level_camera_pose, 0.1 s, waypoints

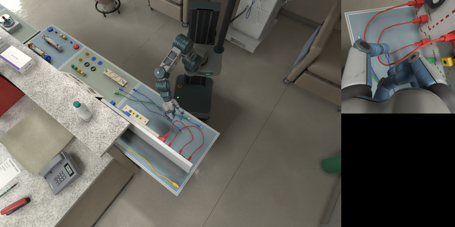R -7 1257 529, 26 82 -51, -95 30 -2, 50, tips 0 -39 158, -17 0 125, 0 30 158, 23 0 95. Base. Camera 2247, -3 91 41, 100 3 0
R498814382526582449405530498050t500500500i500500500m500500500r500500500 B500500500

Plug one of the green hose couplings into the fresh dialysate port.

R501822387544580459411532468050i496500496r501500503
